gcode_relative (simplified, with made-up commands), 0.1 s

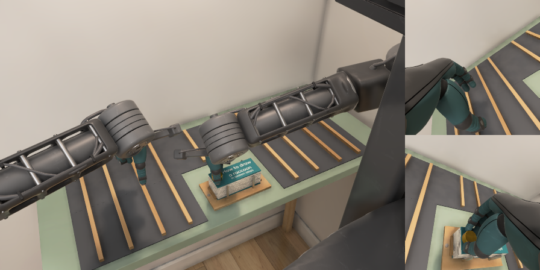R 508 22 892, 0 0 -100, 95 -32 0, 19, tips 14 28 124, 24 61 125, 7 62 125, -10 43 56. L 536 198 948, 2 1 -100, -99 -12 -2, 61, tips 15 -9 124, 24 -85 125, 6 -85 125, -10 -40 66. Base. Camera -22 193 1469, 75 -20 -63, -31 -95 -6

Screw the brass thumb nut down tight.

T1 G91 G1 X0.0 Y0.0 Z0.0 A0.0 B0.0 C0.0 S4.3
T2 G91 G1 X0.0 Y0.0 Z0.0 A0.0 B0.0 C0.0 S60.9
